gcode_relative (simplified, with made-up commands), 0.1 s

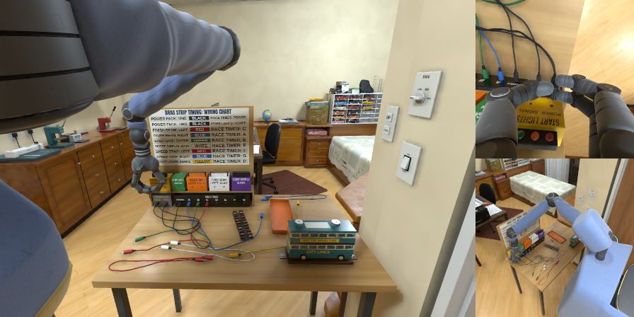R 792 -65 114, 7 0 -100, 1 100 0, 3, tips 0 -14 159, 15 10 160, -15 13 161. Base. Camera -122 -425 556, 95 -4 -31, -5 -100 -2

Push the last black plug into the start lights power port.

G91 G1 X4.4 Y-0.5 Z-1.5 A0.1 B0.1 C-0.4 S0.0
